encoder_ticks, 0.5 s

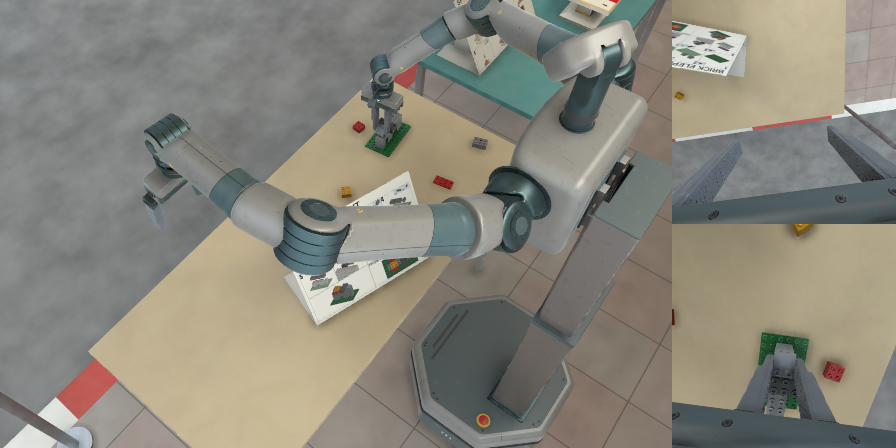R joints 79 25 -118 70 -88 56 -49, 680 -210 95, 0 0 -100, 99 11 0, 31. L joints -34 127 28 77 120 -74 6, 645 567 575, 21 0 -98, 0 100 0, 128. Torso joints 917. Base. Camera -126 924 1658, 37 -40 -84, -78 -63 -4
2948,2334,710,2846,1041,2687,1486,31,1656,3492,2371,2928,3416,1210,2118,128,917,0,0,2048

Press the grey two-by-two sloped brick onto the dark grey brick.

2940,2335,706,2846,1030,2677,1493,0,1656,3492,2371,2928,3416,1210,2117,128,917,0,0,2048
